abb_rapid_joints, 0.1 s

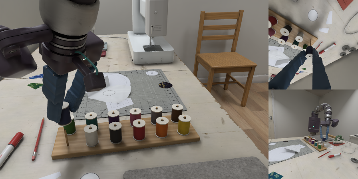R joints -41 31 12 4 -7 16 18, 802 283 112, 42 2 -91, -5 100 0, 28. Torso joints 311. Camera 422 468 364, 57 -68 -46, -77 -64 -2
MoveAbsJ [-40.7,31.1,11.7,3.9,-6.8,15.9,18.3], vmax, fine, tool0;
g_MoveTo 27.8;
Set_torso [311.0];

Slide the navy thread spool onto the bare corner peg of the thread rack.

MoveAbsJ [-41.1,32.0,11.6,2.9,-6.5,16.4,20.3], vmax, fine, tool0;
g_MoveTo 21.9;
